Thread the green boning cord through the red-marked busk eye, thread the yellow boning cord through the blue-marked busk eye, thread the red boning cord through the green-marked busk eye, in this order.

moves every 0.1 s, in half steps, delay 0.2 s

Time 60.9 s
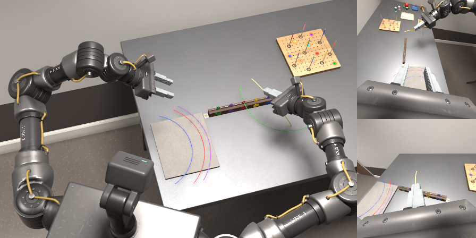C561 R578879489443552564574499567000e623834380 L503849474579561507509500400040e395835464

R546596498491488493500
R576586510493490493500
R591578516495492495500
R594568522497492494500
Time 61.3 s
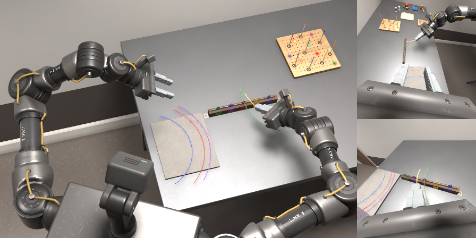C561 R581897486440558556569500573000e621839384 L503849474579561507509500400040e395835464

R588560523496494497500
R573548521497496496500
R554534513497496496500
R535520508
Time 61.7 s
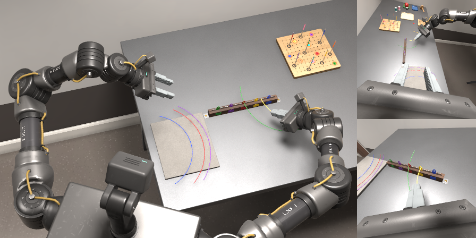C561 R598910490439561551565500576000e613845395 L503849474579561507509500400040e395835464

R517508504
hold
hold
hold
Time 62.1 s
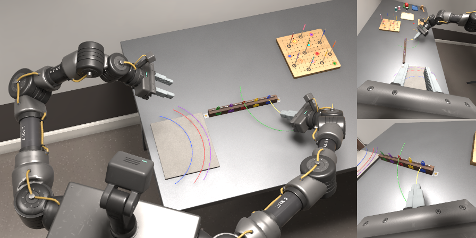C561 R604913491439562550563500577000e609848400 L503849474579561507509500400040e395835464

R499494506
R496488513
R494490519
R494496519
